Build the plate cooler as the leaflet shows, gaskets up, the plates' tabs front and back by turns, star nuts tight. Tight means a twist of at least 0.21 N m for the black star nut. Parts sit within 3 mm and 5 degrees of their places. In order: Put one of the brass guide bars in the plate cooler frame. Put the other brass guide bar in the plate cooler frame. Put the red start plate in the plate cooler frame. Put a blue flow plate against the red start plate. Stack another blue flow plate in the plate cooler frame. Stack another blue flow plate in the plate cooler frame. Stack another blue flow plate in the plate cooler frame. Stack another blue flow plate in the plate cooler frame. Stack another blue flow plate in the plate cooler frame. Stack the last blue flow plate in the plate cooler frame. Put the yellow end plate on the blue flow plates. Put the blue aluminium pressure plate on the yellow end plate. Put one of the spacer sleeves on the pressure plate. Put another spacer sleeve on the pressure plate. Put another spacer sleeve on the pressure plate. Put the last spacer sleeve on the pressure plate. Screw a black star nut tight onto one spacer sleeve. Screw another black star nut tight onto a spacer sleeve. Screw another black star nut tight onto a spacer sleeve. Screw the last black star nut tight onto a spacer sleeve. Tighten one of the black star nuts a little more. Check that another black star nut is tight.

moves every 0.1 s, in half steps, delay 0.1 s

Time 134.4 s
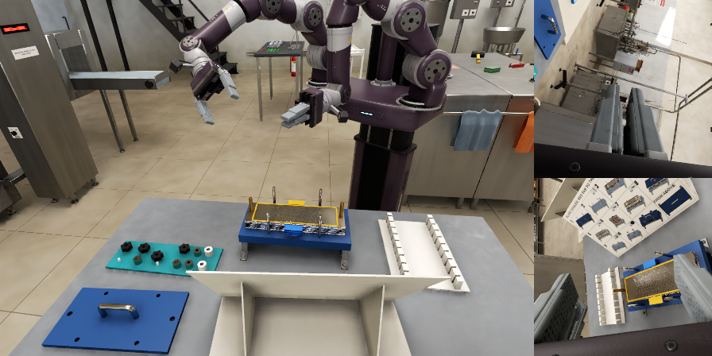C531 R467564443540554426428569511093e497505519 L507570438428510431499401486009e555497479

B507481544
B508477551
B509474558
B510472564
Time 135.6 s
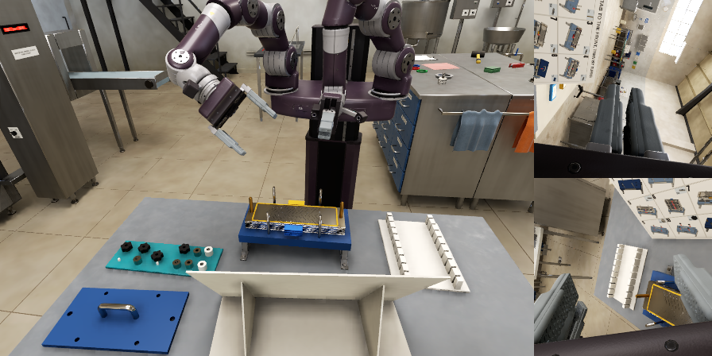C531 R495564398574554459434569471093e480505479 L531570416477510403506401488009e550497476

B515462587
B514463586
B514464584
B513465581
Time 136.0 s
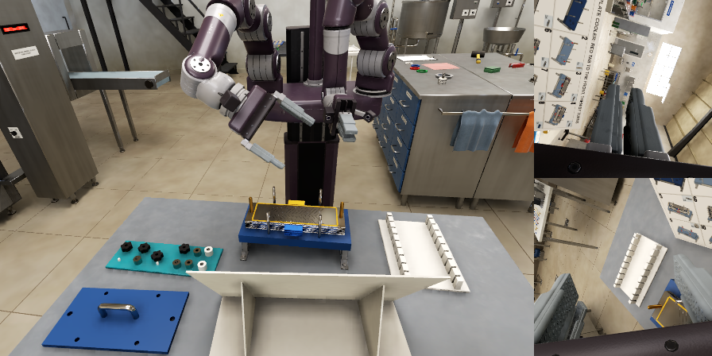C531 R515564384582554479443569455093e480505459 L545570410502510401509401490009e549497474

B513466577
L503498503 B512468573
B511470568
B510473563
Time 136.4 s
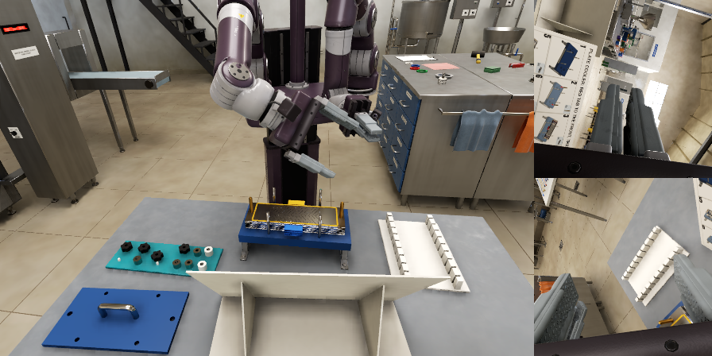C531 R535564377584554498455569443093e484505442 L559570409524510403511401492009e548496471

B509475556
B507478549
B506481542
B505485535
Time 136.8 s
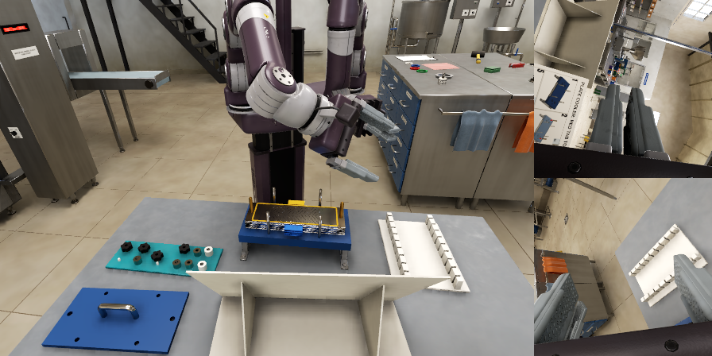C531 R551564374583554512465569437093e490505430 L569570410540510409512401494009e548496470

B504488528
B503492519
B502495511
hold
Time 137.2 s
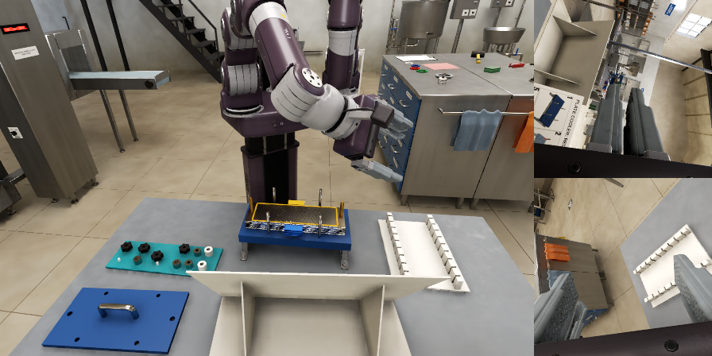C531 R559564374582554519470569434093e493505424 L574570411547510412513401495009e548496469

hold
hold
R479510495506514494500 L497498489500514492500
R455524485510528487500 L495498472500530483505
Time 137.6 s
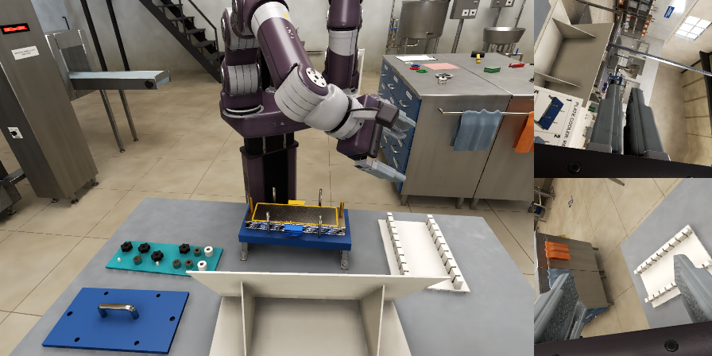C531 R559564374582554519471569434093e493505424 L574570412548510413513401495009e548496469

R428536475514544483500 L492496460499544479500
R413544471516556482500 L488494459496554476516
R400550469517566483500 L485492464490558473500
R396552470517570489492 L483490474488560473520
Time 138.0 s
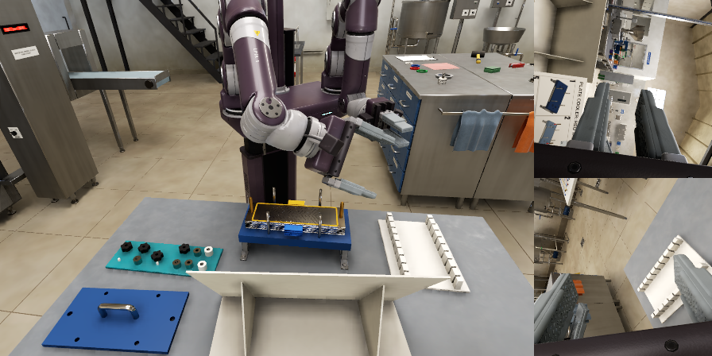C531 R549570370589545503463577447093e485505425 L573570405528505404500400494027e559499465

R391552472516572496500 L485488481483560472500
R387554473514572500490 L485488487481562469519
R383556477514572503500 L484488496478562466500
R379556479515572507492 L484488501475564463517
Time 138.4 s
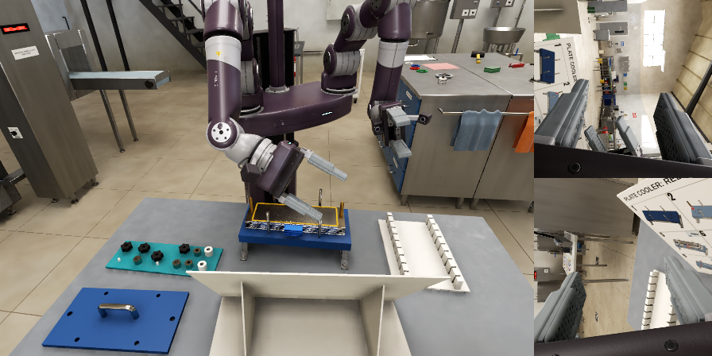C531 R527581364584541464450584479077e476504430 L569568399488495401479403508064e577504464

R374554483517570509500 L486488508474562461500
R371552489517570512492 L489492514474560459506
R369550491518568513500 L491496517474558456500
R367548496520566514491 L493498518472558454500
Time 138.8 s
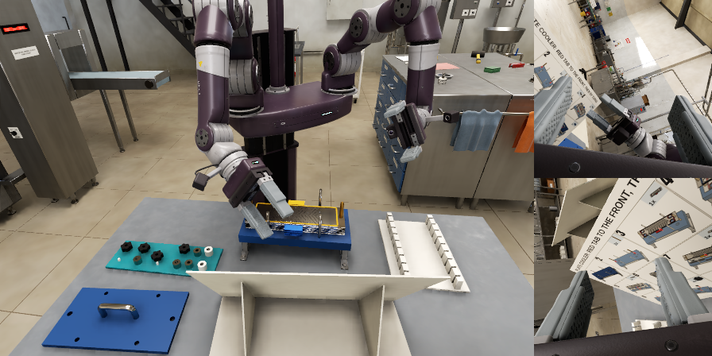C531 R498594359551551431445581520061e471505435 L566566399441488420462417540093e591509465

R366546497521564513500 L496500518472556452500
R366546500522564512492 L497502520474554450500
R368548503527560510500 L501504521477554450500
R370548507531554509494 L501506521478552449500
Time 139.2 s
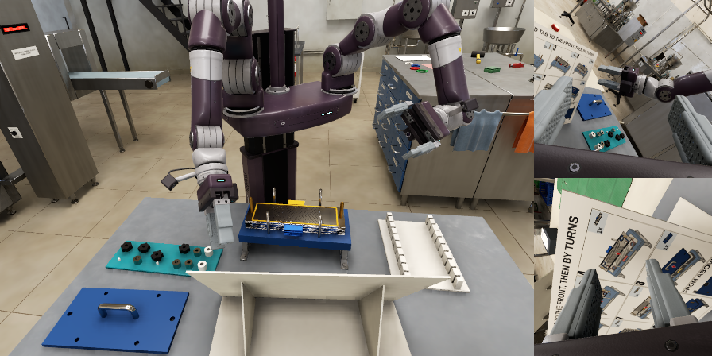C531 R470605358513565425456571555044e468507436 L565567402413500451460441570093e596511466

R373550510534546506500 L504508518481550449500
R378548510535538502500 L505506517482546453500
R404534507528528498500 L506504511488534467500
R431520503520518497500 L503502509493520482500
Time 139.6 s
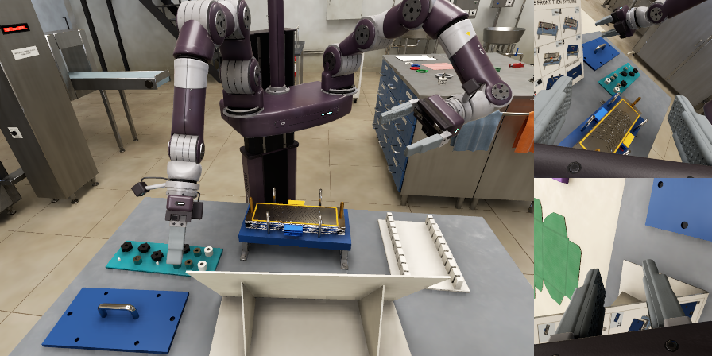C531 R447615360489579440473556579038e462512432 L565568405406525479470463588093e595511465

R445514504516512499500 L503500506497510489500
R448512504516510499500e464496457 L504500507497508491500e499502499
R449512505514510497500e460494453 L504500507497508491500e497502497
R456510501511508497500e478498474 L501500504499506493500e499502496
